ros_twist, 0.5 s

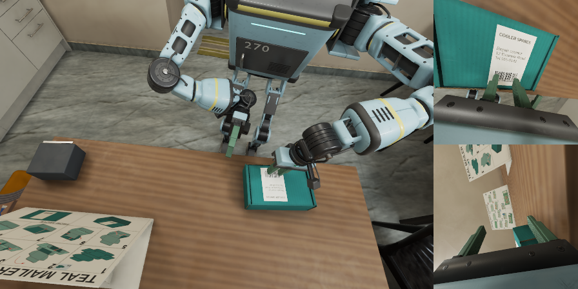R 493 -50 897, 99 -2 -11, -11 -3 -99, 90. L 526 114 889, 7 -23 -97, 24 -94 24, 30. Base. Camera 815 -38 1497, -48 -9 -87, -26 96 4

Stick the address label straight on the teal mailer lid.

right_twist: {linear: {x: 0.002, y: 0.001, z: 0.001}, angular: {x: 0.00, y: 0.00, z: 0.00}}
right_gripper: {position: 0.090}
left_twist: {linear: {x: -0.002, y: 0.000, z: -0.018}, angular: {x: 0.00, y: 0.00, z: 0.00}}
left_gripper: {position: 0.030}
cmd_vel: {linear: {x: 0.000, y: 0.000}, angular: {z: 0.000}}
